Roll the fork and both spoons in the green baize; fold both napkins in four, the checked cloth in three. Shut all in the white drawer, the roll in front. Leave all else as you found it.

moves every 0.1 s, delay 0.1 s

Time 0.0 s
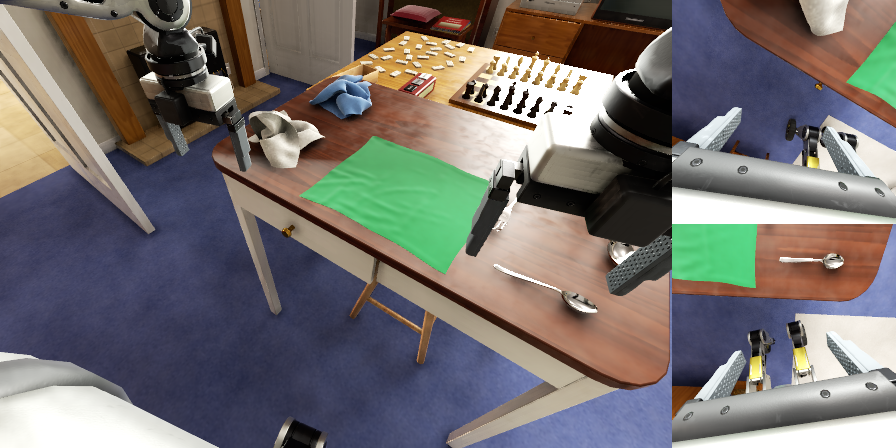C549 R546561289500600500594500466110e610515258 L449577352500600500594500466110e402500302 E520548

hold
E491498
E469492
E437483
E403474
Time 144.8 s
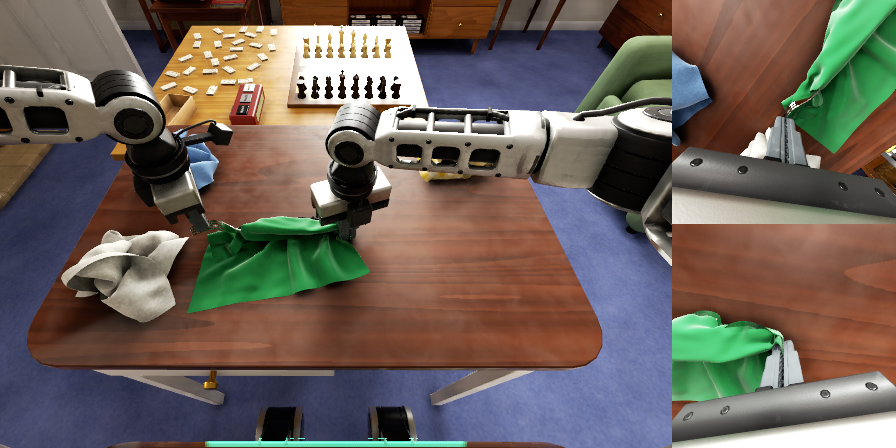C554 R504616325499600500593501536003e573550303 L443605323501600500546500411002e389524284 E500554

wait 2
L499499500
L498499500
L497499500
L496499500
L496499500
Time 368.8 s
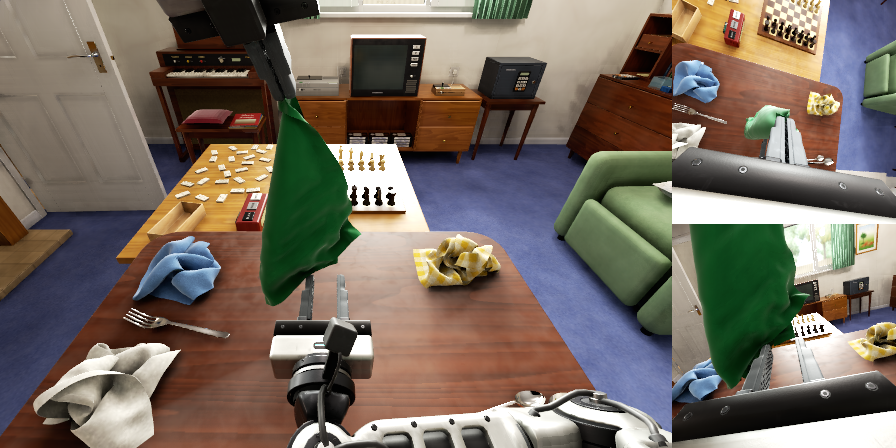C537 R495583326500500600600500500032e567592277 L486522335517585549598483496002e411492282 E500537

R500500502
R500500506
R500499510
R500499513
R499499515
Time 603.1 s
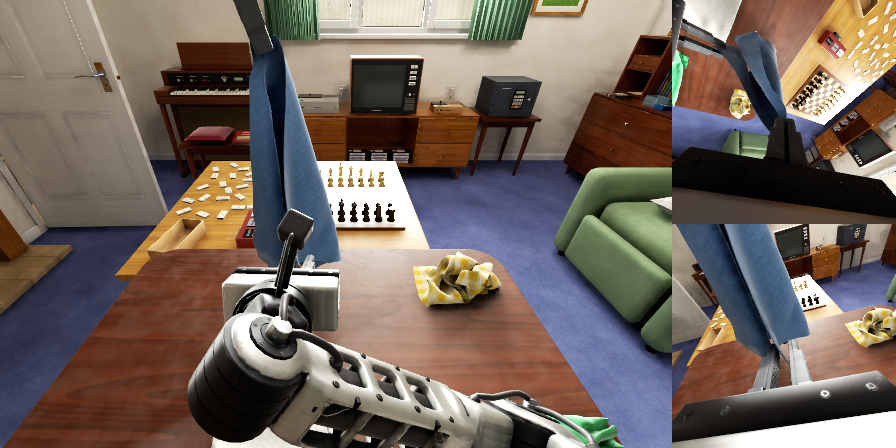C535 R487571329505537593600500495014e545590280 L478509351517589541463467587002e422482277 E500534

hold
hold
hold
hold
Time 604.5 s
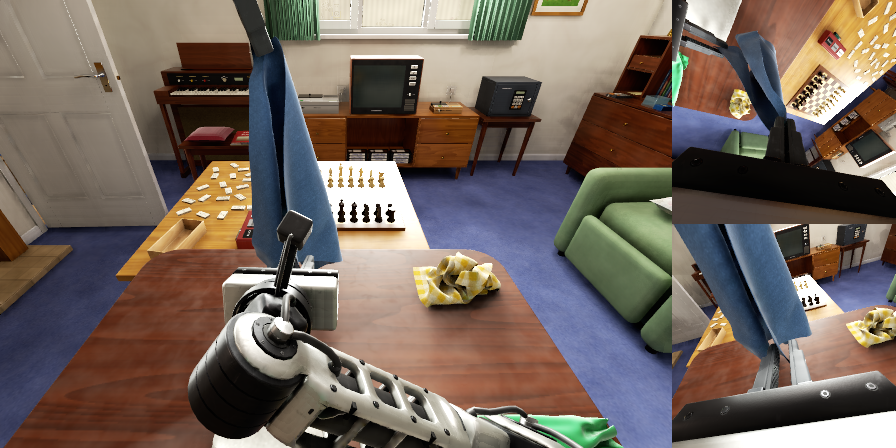C535 R487572330505537593600500495014e543593277 L478509351517589541463467587002e422482277 E500534

R500500500500500500497
hold
R500500500499500500497
hold
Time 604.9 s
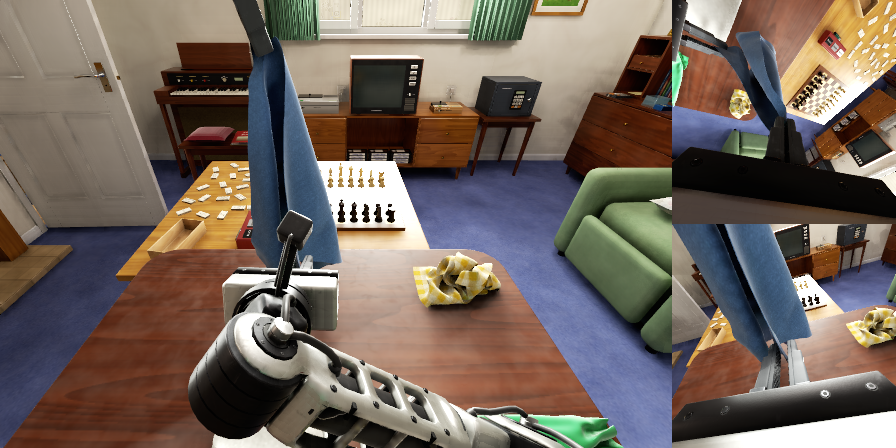C535 R487572330505537593600500495011e543593277 L478509351517589541463467587002e422482277 E500534

R500500500500500500497
hold
hold
hold
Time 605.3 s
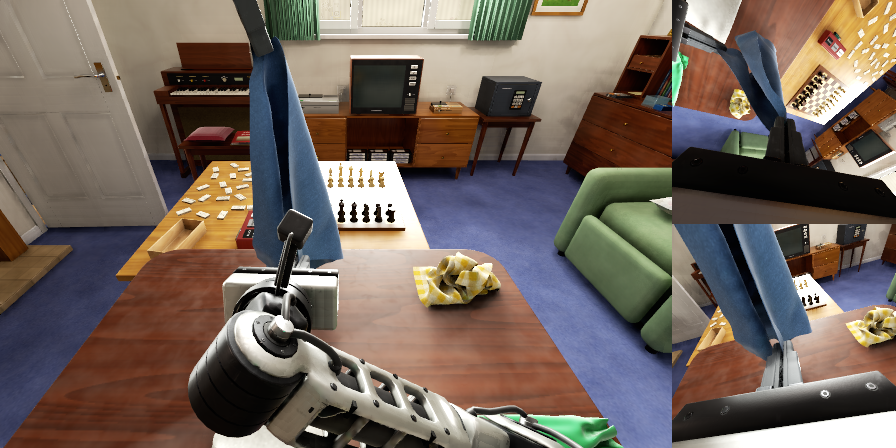C535 R487572330505538593600500495002e543593277 L478509351517589541463467587002e422482277 E500534

hold
hold
hold
hold
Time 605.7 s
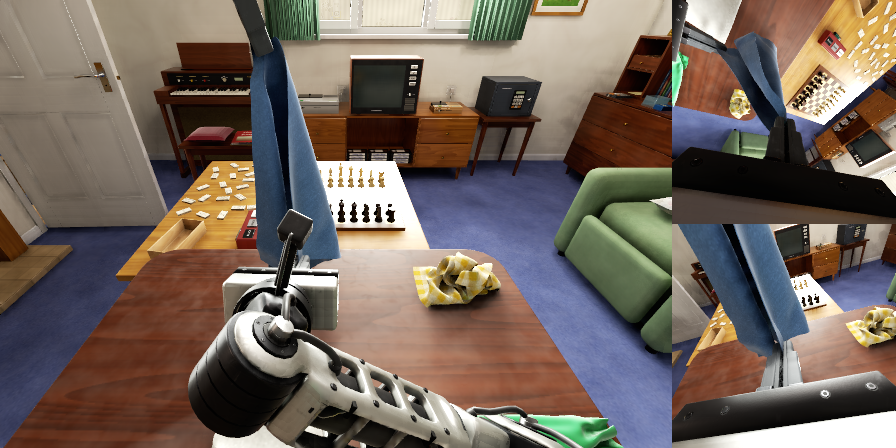C535 R487572330505538593600500495002e543593277 L478509351517589541463467587002e422482277 E500534

hold
hold
hold
hold
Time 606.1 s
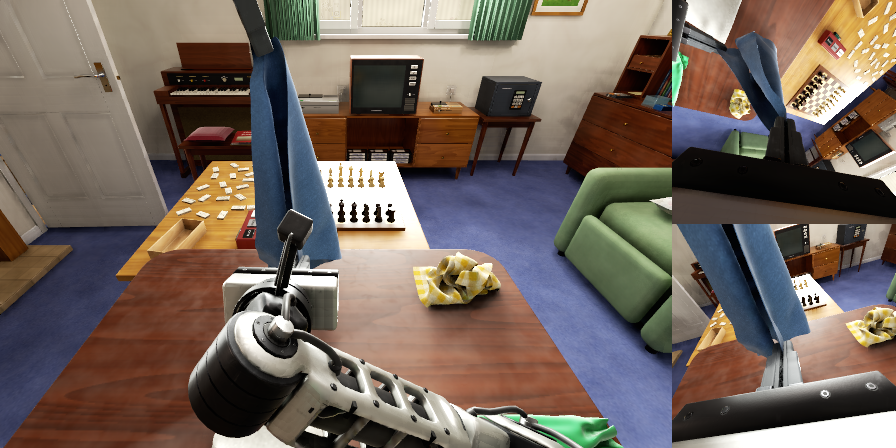C535 R487572330505538593600500495002e543593277 L478509351517589541463467587002e422482277 E500534

Re501498503
R499499500e507490514
Re512481524
Re513477526
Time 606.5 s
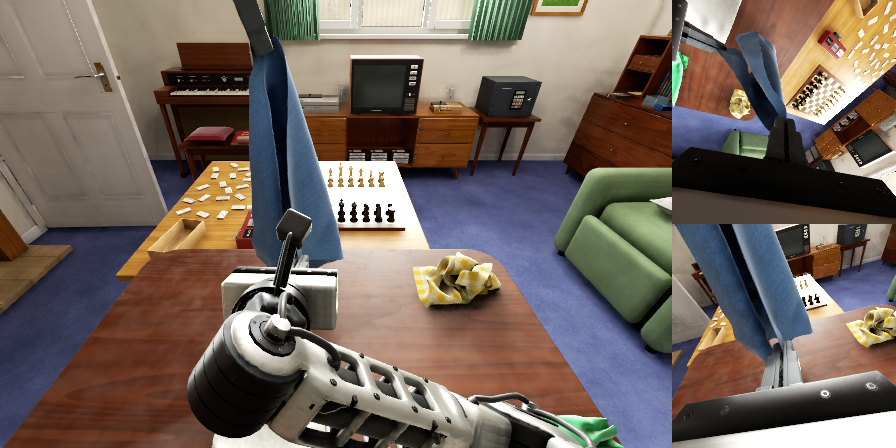C535 R487571330505537593600500495002e546588282 L478509351517589541463467587002e422482277 E500534

Re512475524
Re511474522
Re509473521
R501500500e508477517
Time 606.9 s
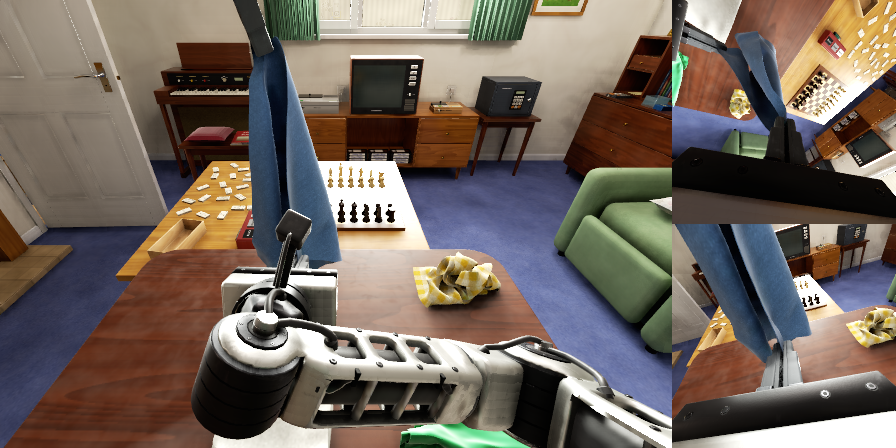C534 R487572330505537593600500495002e549580290 L478509351517589541463467587002e422482277 E500534

R502499500499499499500e506487509 L499500500
R503498500499498498500 L498500499
R505497501498496497500 L496500499500501500500
R507495501497495495500 L494500499501502501500
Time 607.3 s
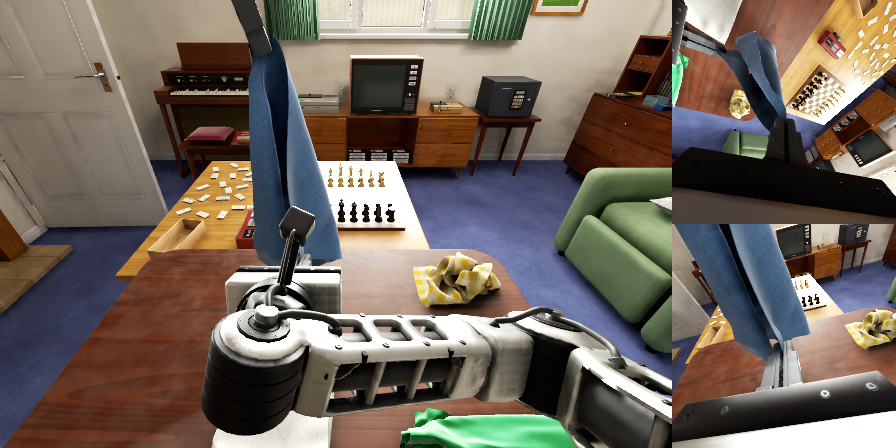C535 R488571330503539592600497498002e553573295 L477509351518589541464467587002e421482277 E500534

R509494501496494494500 L493500498501503501500
R511492502496492493500 L491500498500503501500
R512491502495491491500 L489500497500504501500
R512490502495490490500 L488500497501504502500
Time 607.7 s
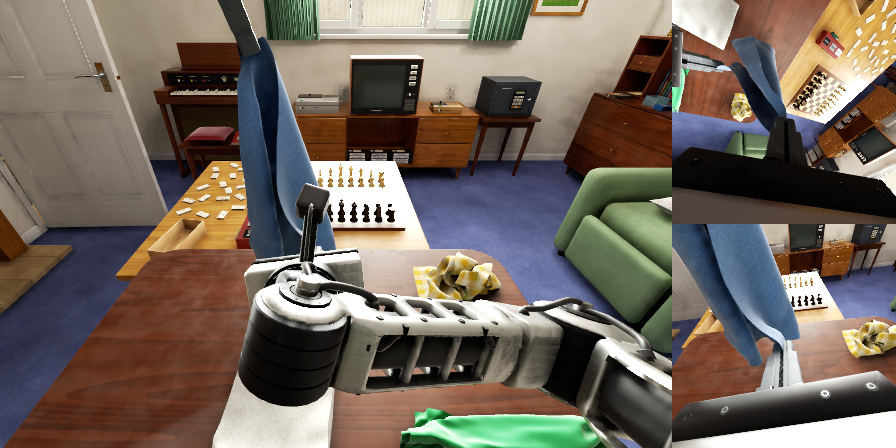C534 R492568331498543590599488508002e558571296 L474509350518589541468466588002e419482276 E500534

R511490502495490490500 L487500497501504502500
R510490503495490490500 L486501496501504502500
R508490503494490489500 L485501496501504502500
R507489503494490489500 L485501496501504501500
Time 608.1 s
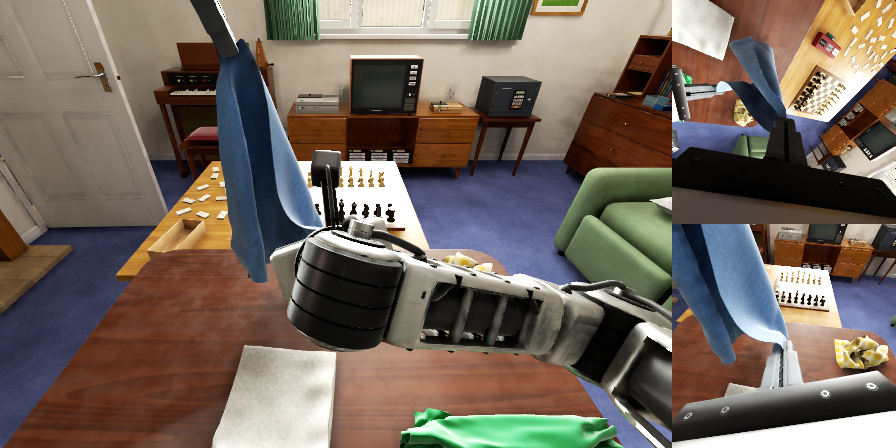C535 R497563332491552585592472527002e566565298 L468510348518589542475463590002e412484274 E500534

R506489503494490489500 L484501495500505501500
R504489503494490490500e508481506 L484502495500505502500
R503488503494489490500e507482505 L483503495501504502500e487503492
R503486503495489490500e506481505 L483504495501504502500e486503491
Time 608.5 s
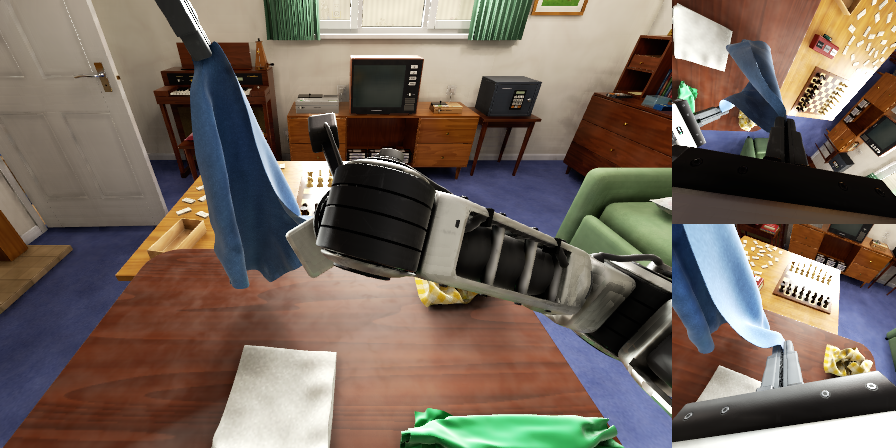C535 R499558333487561578582462543002e569558300 L461510346519589541482462591002e406486271 E500534

R502486503495490489500e506473506 L483504494501504502500
R502486504494490489500e507468506 L483506494501504502500
R502485504494490490500e507468504 L483507494501505502500
R501484503494489490500e507467502 L483507495500505501500
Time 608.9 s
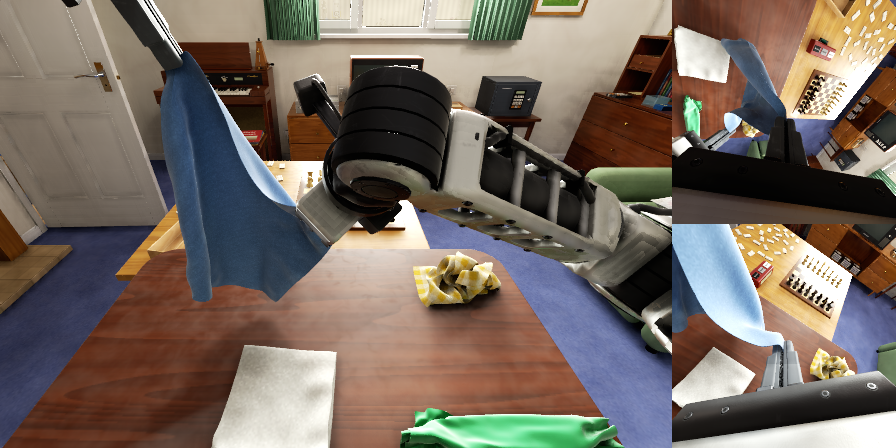C535 R500551335486570570567454559002e572545302 L453513344519589542490460591002e400488268 E500534

R501484503494489489500e505467502 L483507494500504501500
R501485503495490490500e504468500 L483509494501504502500
R501485502495490490500e502471499 L483510494501504502500
R500484501495489490500e500469498 L485509494501504502500
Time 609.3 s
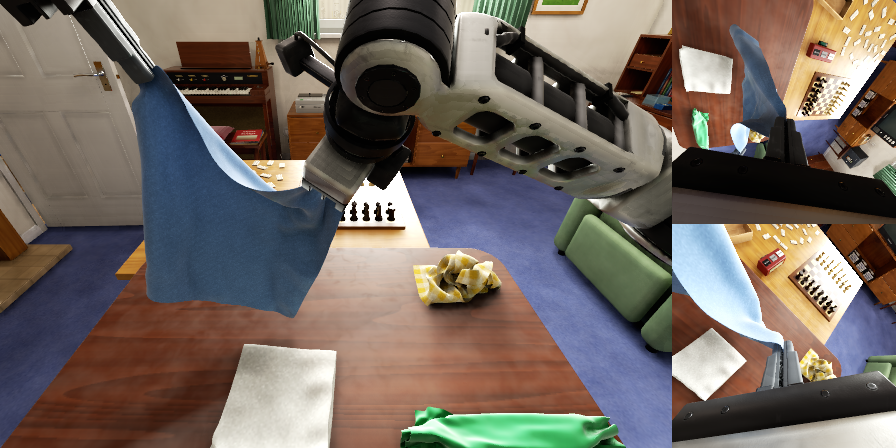C535 R500545336487577562549450572002e574531302 L446516341520589541496458591002e393492264 E500534

R500488501494489489500e499471497 L486513493501505502500
R500488501494490489500e497470496 L487514494501505502500
R499489500494490490500e496474496 L488516494500504502500
R499489499494490490500e495475495 L489517494500504501500
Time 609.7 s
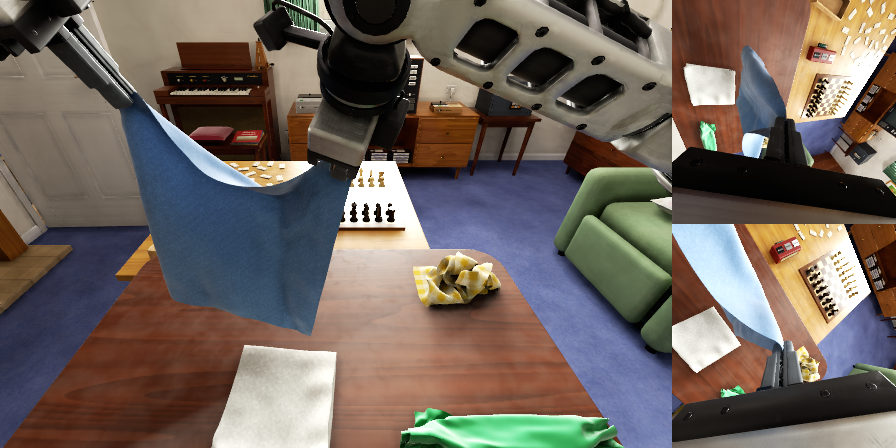C535 R500540336491583554531450581002e573521301 L441522339520589541503457590002e389496262 E500534

R500491498495490490500e494477495 L491518494501504501500
R499492498495490491500e493482496 L492518494501504502500
R499493498496491492500e492483496 L493516494501504502500
R500494499497493493500e493485496 L494514496500503501500
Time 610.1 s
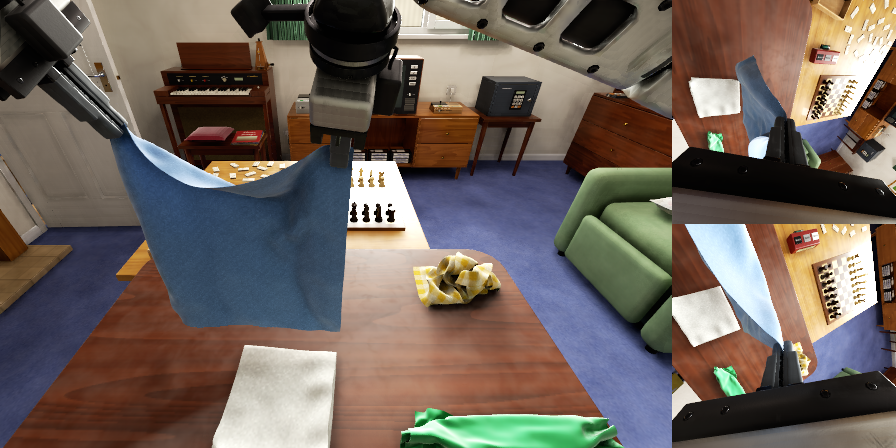C534 R500536335495589546511454588002e570512299 L437529336521589541509456589002e384501259 E500534

R500495499497495494500 L496511497500502501500
R500497499497496495500 L497508497500502501500
R500498499499497497500 L498506498
R500498500 L498504499
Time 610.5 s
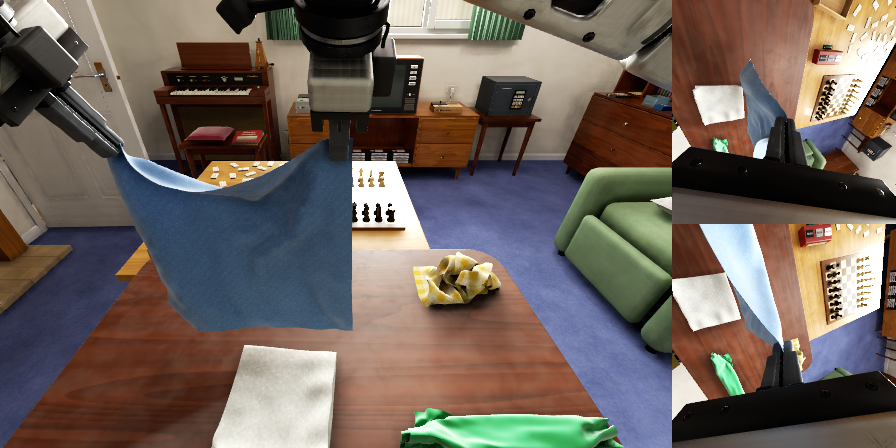C535 R500534335500590543500457590002e567507298 L435534335521589541513456589002e381504257 E500534

R500499500
R500500500499500500500 L500500500
hold
hold
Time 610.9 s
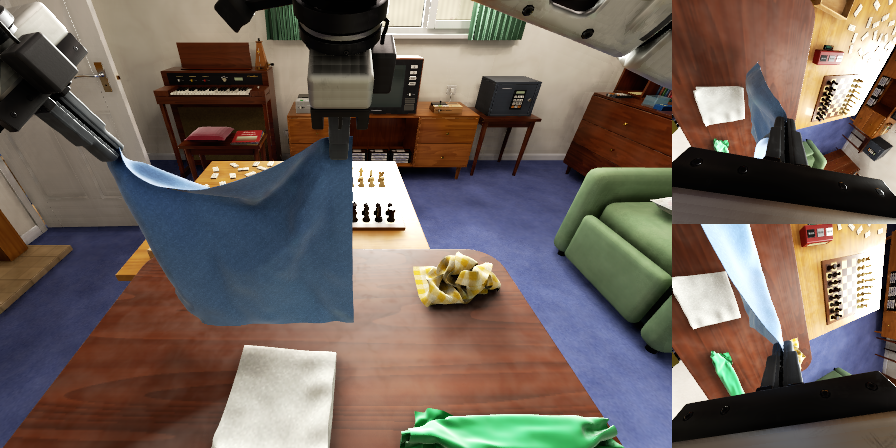C535 R500534335500591542500458591002e567507298 L435534335521589541513456589002e381505257 E500534

hold
hold
hold
hold
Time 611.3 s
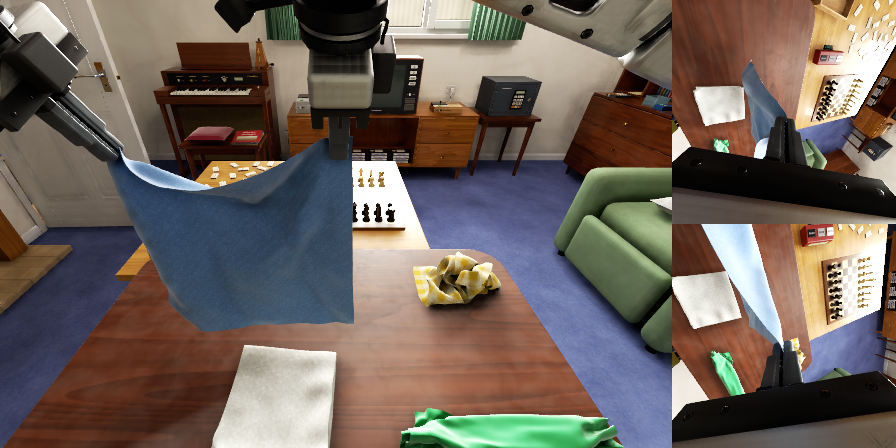C535 R500534335500591542500458591002e567507298 L435534335521589541513456589002e381505257 E500534

hold
hold
hold
hold
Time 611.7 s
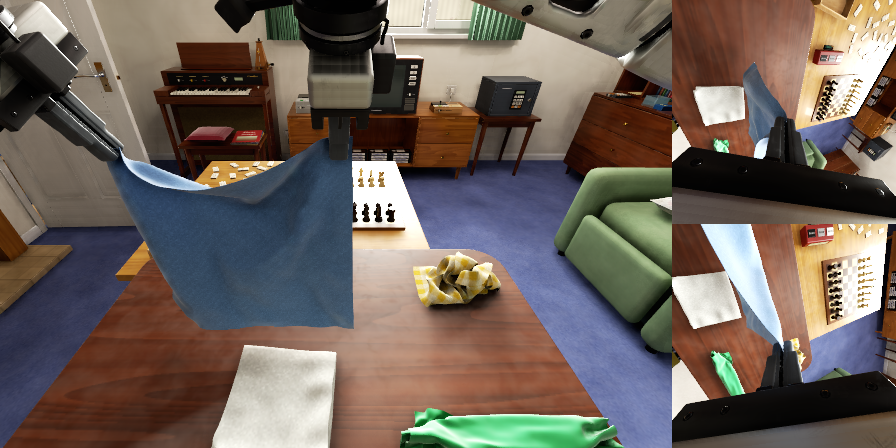C535 R500534335500591542500458591002e567507298 L435534335521589541513456589002e381505257 E500534

hold
hold
hold
hold
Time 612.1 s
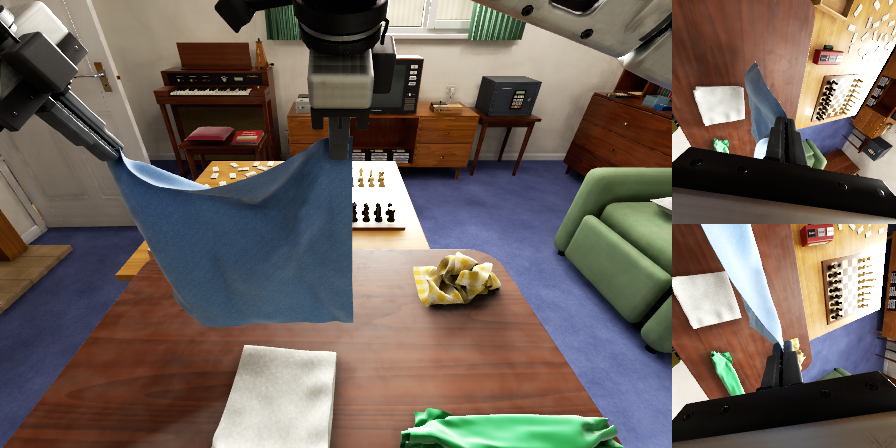C535 R500534335500591542500458591002e567507298 L435534335521589541513456589002e381505257 E500534

hold
hold
hold
hold
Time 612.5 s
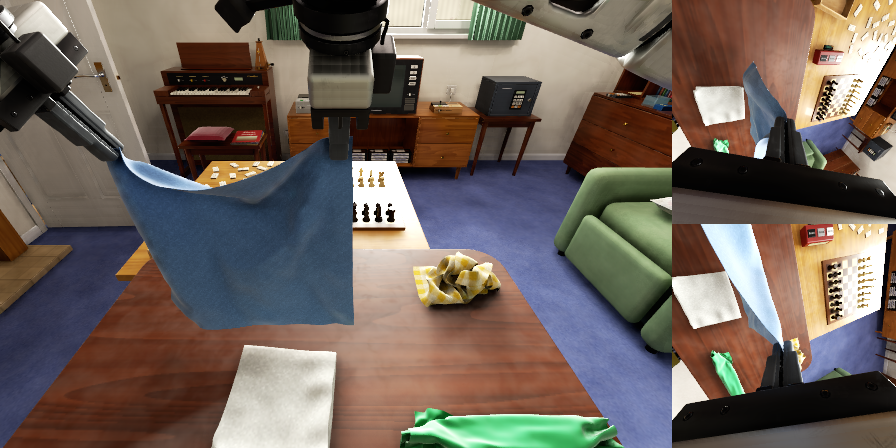C535 R500534335500591542500458591002e567507298 L435534335521589541513456589002e381505257 E500534

hold
hold
hold
hold
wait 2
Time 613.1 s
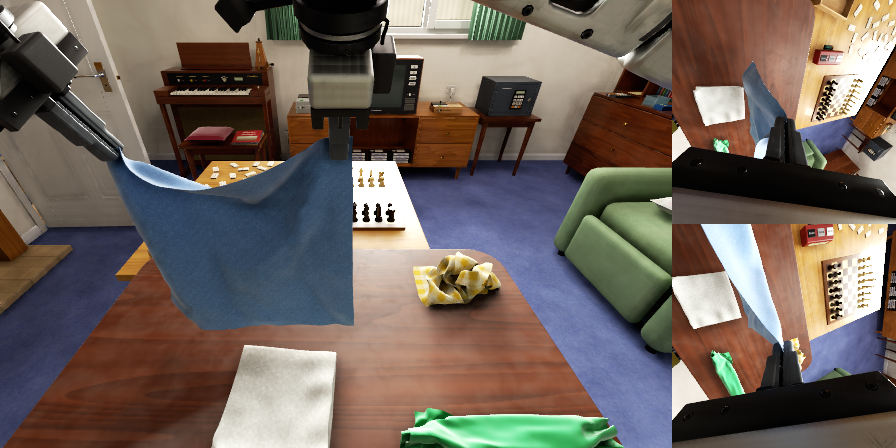C535 R500534335500591542500458591002e567507298 L435534335521589541513456589002e381505257 E500534

hold
hold
hold
Re501496498 L499499500
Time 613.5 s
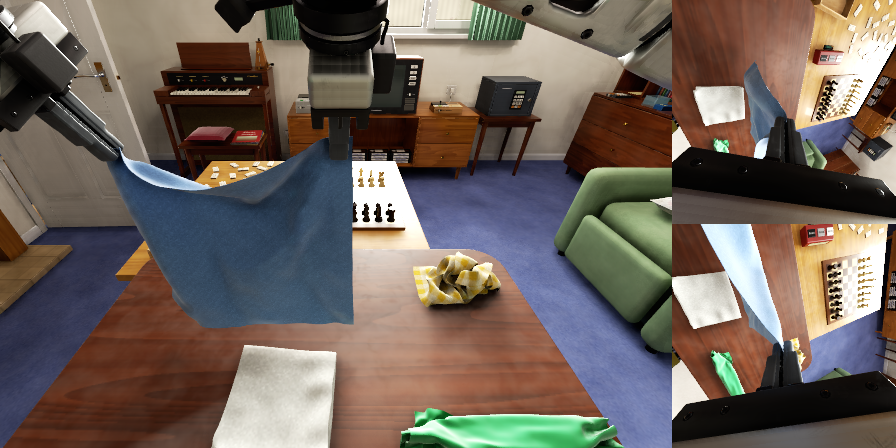C535 R500534335500591542500458591002e567507298 L435534335521589541513456589002e381505257 E500534

R501500500
R503500500e505493496 L497498500500499499500
R504500500e505493496 L496497500500498499500
R504499500e504495497 L495496500500497499500
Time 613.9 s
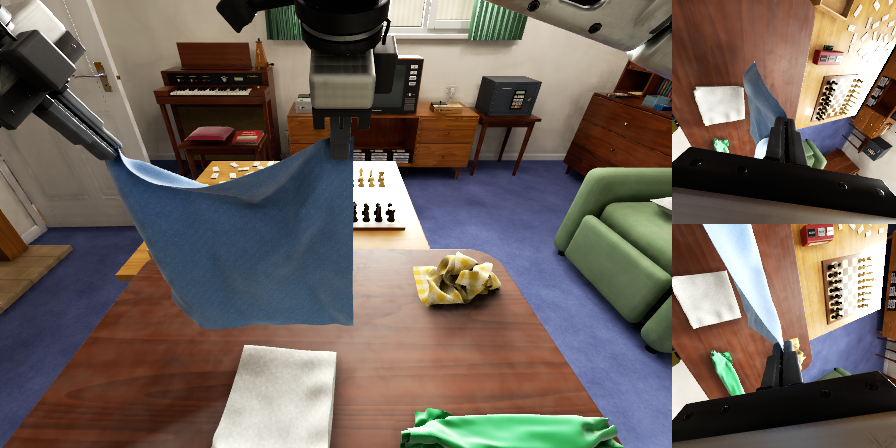C535 R500534335500591542500458591002e568505297 L434534335521589541512456589002e381505256 E500534

R503500500e503499499 L496497500
R502500500 L497498500499499499500
R502500500 L498498500499499499500
hold
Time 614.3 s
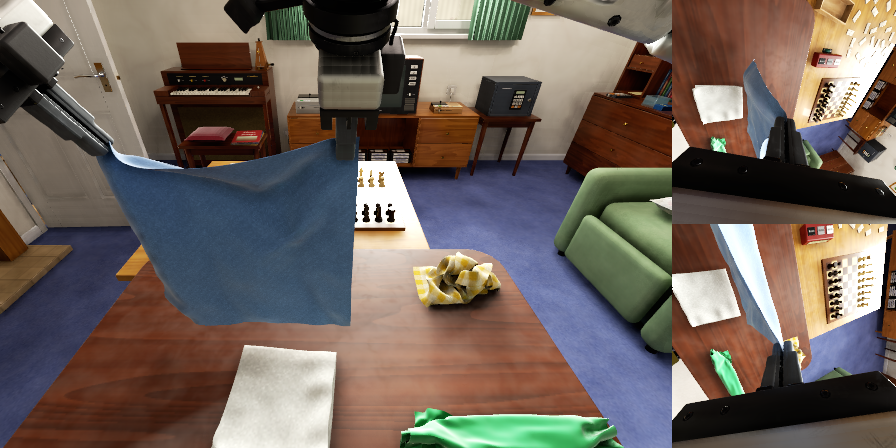C535 R502534335500591542500458591002e570504296 L432532335521589541509457590002e381505256 E500534

hold
hold
hold
hold
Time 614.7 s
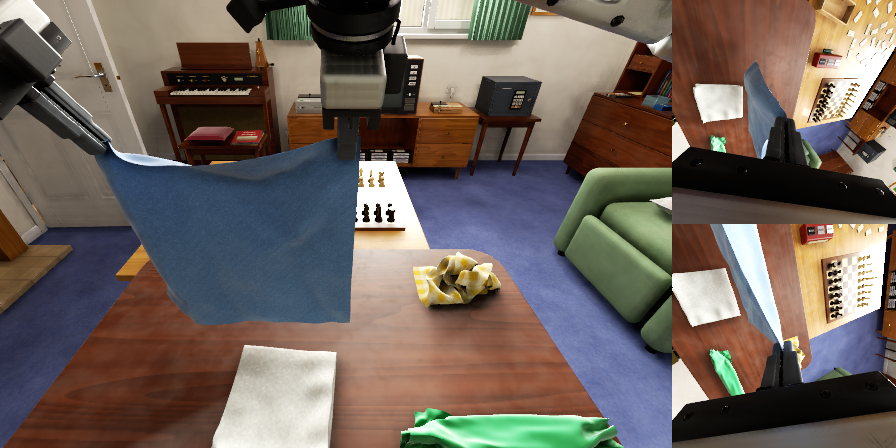C535 R502534335500591542500458591002e570505296 L432532335521589541508457590002e381505256 E500534

hold
hold
hold
hold
hold
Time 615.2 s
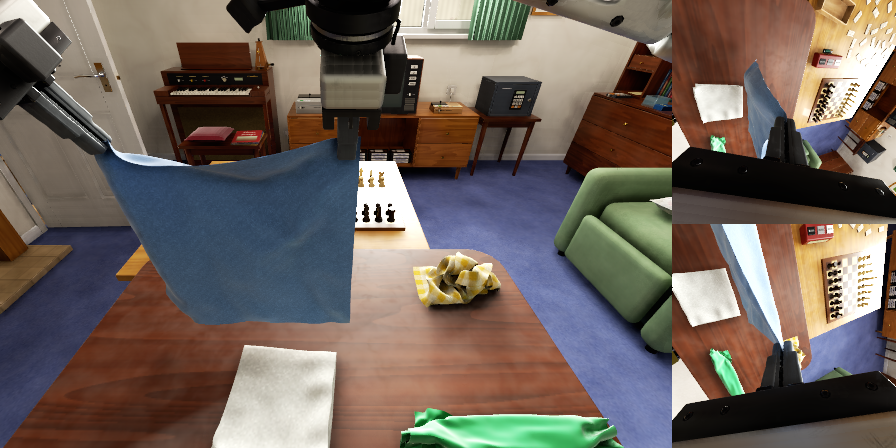C535 R502534335500591542500458591002e570505296 L432532335521589541508457590002e381505256 E500534

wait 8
L499500500499499500500
L499500500497497500500
L500501500495495500500
L500501500493493500500
L499501500490491499500
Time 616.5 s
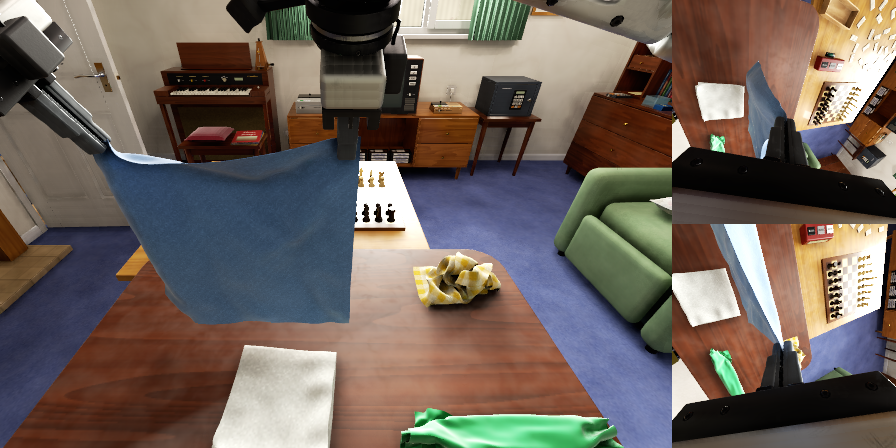C535 R502534335500591542500458591002e570505296 L432532335519591537503462592002e382503258 E500534

L499500500489490499500
L500500500489490500500
L500500500489490500500
L500500500489490499500
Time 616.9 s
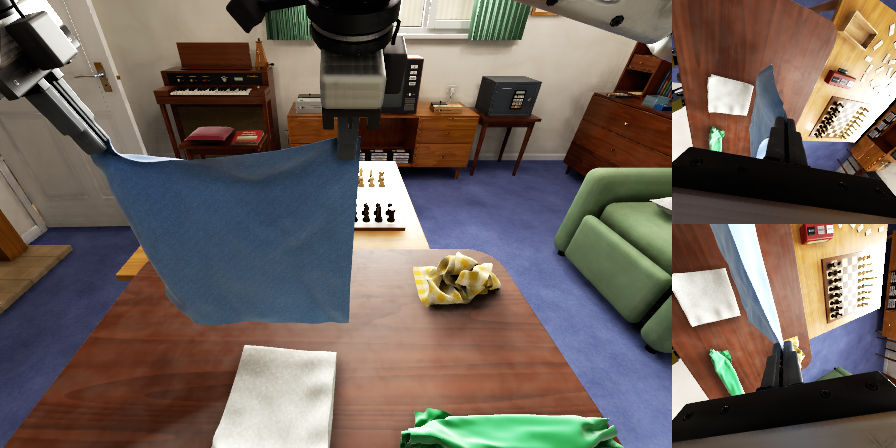C535 R502534335500591542500458591002e570504296 L432533335516595526491475596002e386500261 E500534

L499500500489490499500
L499500500489489499500
L500500500489489499500e513492510
L500500500490491500500
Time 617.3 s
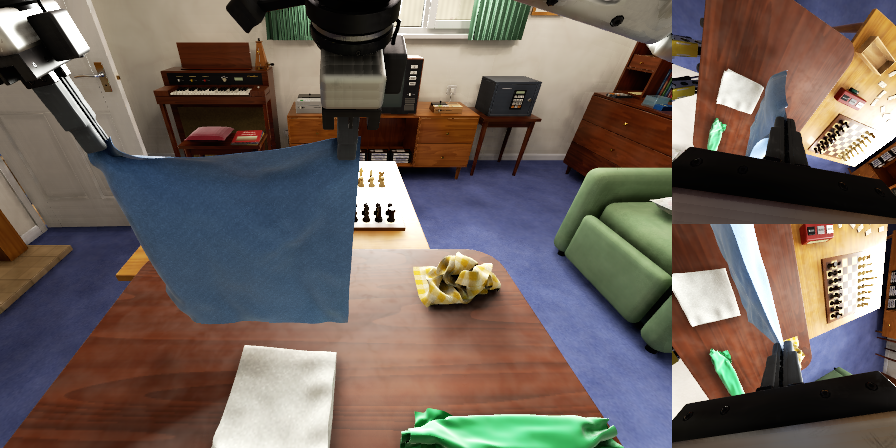C535 R502534335500591542500458591002e570505296 L431532335514598510473494596002e392496267 E500534

L500499500491493500500
L500500500494495500500
L500500500496496500500
hold
